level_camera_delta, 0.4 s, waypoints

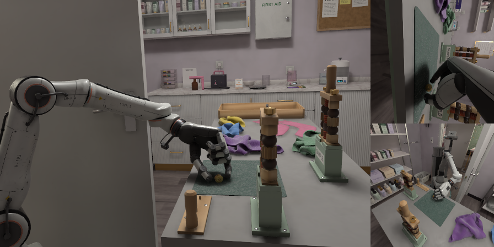R 84 361 934, 22 61 -76, 96 -1 28, 23, tips 21 36 177, 22 98 179, 9 61 105, -14 57 94, -31 56 85. Base. Camera 1187, -1 20 98, 100 5 0

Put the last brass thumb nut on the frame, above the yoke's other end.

R500505501500500500499t500500500i500499500m500500500r500500500l500500500 B500500500
